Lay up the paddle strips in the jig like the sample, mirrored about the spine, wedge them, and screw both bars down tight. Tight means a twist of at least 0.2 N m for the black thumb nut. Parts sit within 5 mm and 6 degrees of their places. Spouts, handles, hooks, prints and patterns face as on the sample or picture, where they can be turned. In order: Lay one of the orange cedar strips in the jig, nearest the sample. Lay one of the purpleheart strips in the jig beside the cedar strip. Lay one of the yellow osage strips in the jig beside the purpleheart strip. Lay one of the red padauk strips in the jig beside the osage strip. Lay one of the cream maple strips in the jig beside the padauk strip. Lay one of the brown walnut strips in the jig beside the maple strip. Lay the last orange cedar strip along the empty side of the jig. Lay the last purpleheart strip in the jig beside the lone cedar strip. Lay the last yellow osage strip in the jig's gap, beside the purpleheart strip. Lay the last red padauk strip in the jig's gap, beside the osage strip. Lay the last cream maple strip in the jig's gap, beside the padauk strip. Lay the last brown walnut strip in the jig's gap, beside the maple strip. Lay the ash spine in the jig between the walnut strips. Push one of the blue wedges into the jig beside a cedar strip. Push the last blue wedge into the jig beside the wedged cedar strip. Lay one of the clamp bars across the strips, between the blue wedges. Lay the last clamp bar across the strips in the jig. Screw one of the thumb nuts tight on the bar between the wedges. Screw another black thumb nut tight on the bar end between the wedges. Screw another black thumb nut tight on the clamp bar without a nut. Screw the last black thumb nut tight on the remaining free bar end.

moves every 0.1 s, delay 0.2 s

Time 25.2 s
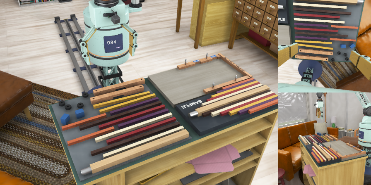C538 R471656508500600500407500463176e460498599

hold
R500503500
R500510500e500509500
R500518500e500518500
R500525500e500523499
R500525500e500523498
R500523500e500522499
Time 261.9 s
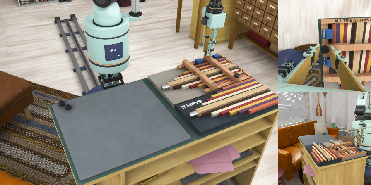C538 R600709621500600501535501407035e545524646

R500500500500459499500
R500500500500459499500
R500500500500459500500
R500500500500459500500
R500500500500459500500
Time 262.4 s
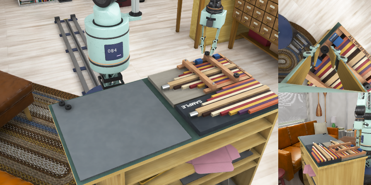C538 R600709621500600501591500458035e544524646

R499500500500459500500
R500500500500459500500
R500500500500460500500
R500500500500459499500
R500500500500459499500
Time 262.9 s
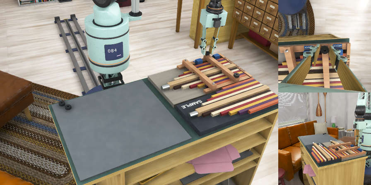C538 R600709621500600500594500533035e545524646

R500500499500464500482
R500500500500478500500
R500500500500492500500
R500500500
hold
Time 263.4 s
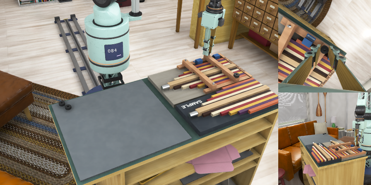C538 R600709621500600500560500580029e544524646

hold
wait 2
R500500500500517500500
R500500500500533500500
R500500500500540500500
R500500500500540500500
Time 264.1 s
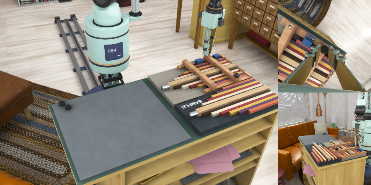C538 R600709621500600500568500574028e544524646

R500500500500539501500
R500500500500531500500
R500500500500521500500
R500500500500515501500
R500500500500514500500
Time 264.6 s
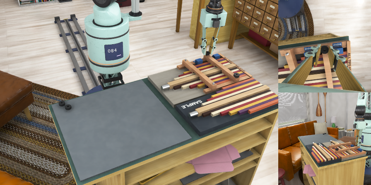C538 R601709621500600500599500513028e544524646

R500500500500513500500
R500500500500513501500
R500500500500513500500
R500500500500516500500
R500500500500526501500
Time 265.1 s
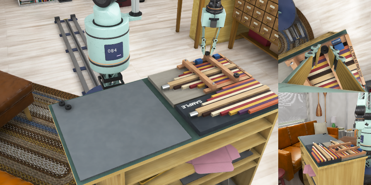C538 R601709621500600500599500486028e545524646

R500500500500535500500
R499500500501539500500
R499500500501540500500
R499500500500540501500
R500500500500540502500
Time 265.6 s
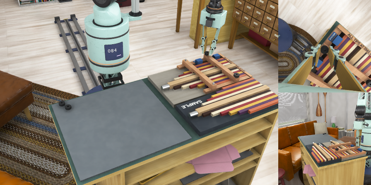C538 R601709621500600500579500438028e544524646

R499500500500540501500
R499500500501540499500
R499500500501540500500
R499500500500540501500
R500500500500540501500
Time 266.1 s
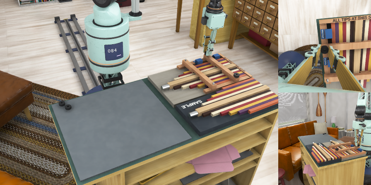C538 R601709621501600500515500401028e544524646

R499500500501540500500
R499500501500540500500
R499500501500540500500
R499500501501540500500
R500500500501540501500
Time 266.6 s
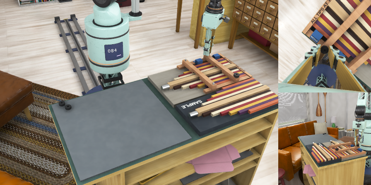C538 R601709621500600500443500418028e545524646

R500500500501540500500
R500500501500540500500
R500500501500540500500
R500500501500540500500
R500500501501540500500
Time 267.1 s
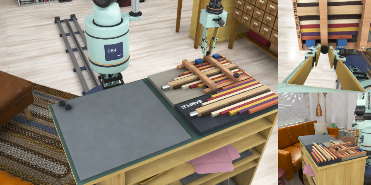C538 R601709621500600500402500478028e545524646

R500500501501540500500
R500500501501540500500
R500500501500540500500
R500500501500540500500
R500500501500540500500
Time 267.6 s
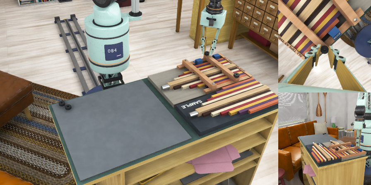C538 R600709621500600501414500551028e545524646

R500500501501540500500
R500500501501540500500
R500500501500540500500
R500500501500540500500
R500500500501539500510
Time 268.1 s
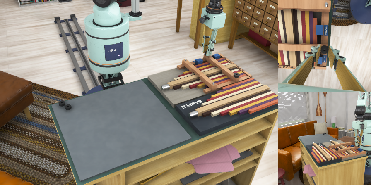C538 R600709621500600500472500596028e545524646

R500500500500525500507
R500500500500506500500
R500500500500484500500
R500500500501467500500
R501500501501460500500
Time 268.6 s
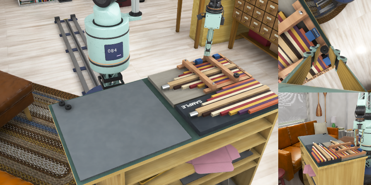C538 R600709621500600500523500597035e545524646

R500500500500458500500
R500500500500458500500
R500500500500458500500
R500500499500459499500
R500500500500459499500
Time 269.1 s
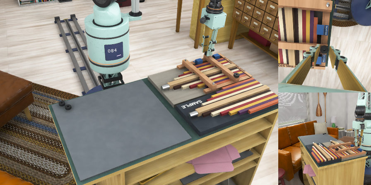C538 R600710621500600500454499589035e545524646

R500500500500458500500
R500500500500458500500
R500500500500458500500
R500500500500459500500
R501500500500459500500
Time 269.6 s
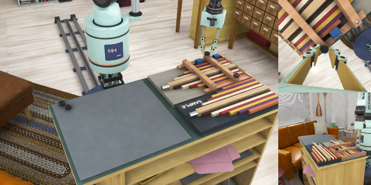C538 R600710621500600500405500531035e545524646

R500500500500459500500
R500500500500458500500
R500500500500458500500
R500500500500458500500
R500500500500459500500
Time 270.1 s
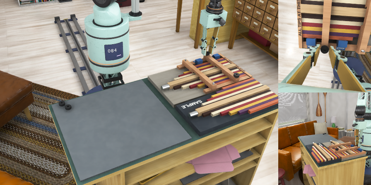C538 R600710621500600500411500455035e545524646

R500500500500459500500
R500500500500459499500
R500500500500459499500
R500500500500458500500
R500500500500458500500
